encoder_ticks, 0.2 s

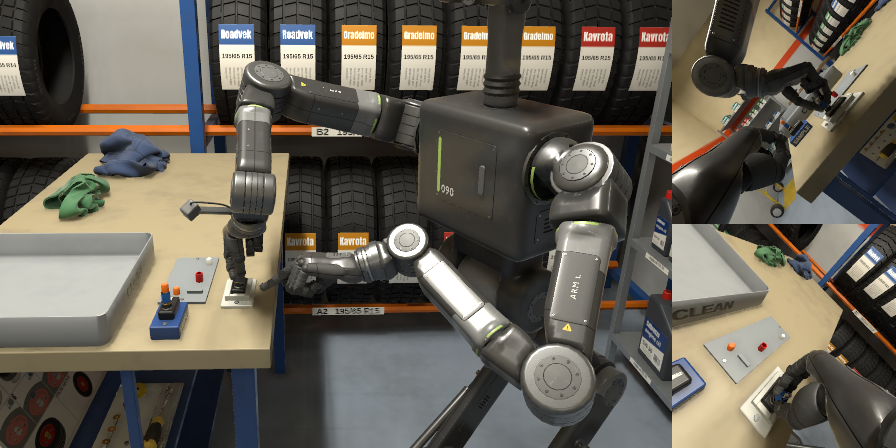R joints 109 22 -120 94 97 -103 168, 455 -192 53, 1 0 -100, -23 -97 0, 4, tips 12 35 124, 23 51 124, 6 57 125, -10 43 56, -22 42 51. L joints 43 29 -66 130 -3 -67 41, 427 -23 58, 55 -17 -82, -62 58 -53, 0, tips 32 -78 95, 28 -106 124, 5 -40 64, -10 -38 59, -22 -37 55. Torso joints 286. Base. Camera 857 812 580, -49 -79 -37, -85 52 1
3293,2298,684,3113,3155,880,3965,4,12,35,124,23,51,124,6,57,125,-10,43,56,-22,42,51,2534,2374,1294,3531,2012,1283,2517,0,32,-78,95,28,-106,124,5,-40,64,-10,-38,59,-22,-37,55,286,0,0,2048

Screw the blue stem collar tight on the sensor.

3292,2299,684,3115,3155,881,3963,0,16,41,123,23,50,123,6,52,123,-10,43,56,-21,41,51,2534,2374,1294,3531,2012,1283,2517,0,32,-78,94,28,-110,122,5,-40,64,-10,-38,58,-22,-37,55,285,0,0,2048
